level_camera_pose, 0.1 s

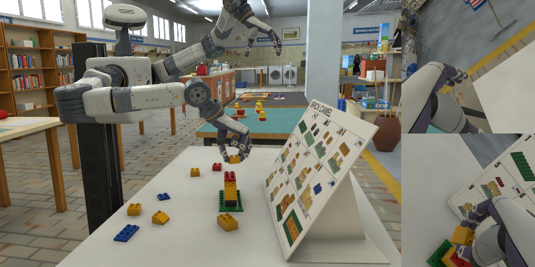R 86 272 901, 0 100 0, 97 -1 25, 25, tips 15 26 124, 24 67 125, 7 67 125, -10 42 56, -22 42 51. L 234 -25 1258, 0 100 0, -97 0 25, 96, tips 15 12 123, 21 -106 124, 4 -106 125, -13 -107 122, -28 -104 102. Base. Camera 383, -1 22 98, 100 4 0
R521568475500600500597499525025t500500500i500500500m500500500r500500500l500500500 L559494564500600500403500525096t500500500i500500500m500500500r500500500l500500500 B500500500

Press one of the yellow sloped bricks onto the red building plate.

R520568471501600499600499509011t503534486i498481494m499483493r500499501
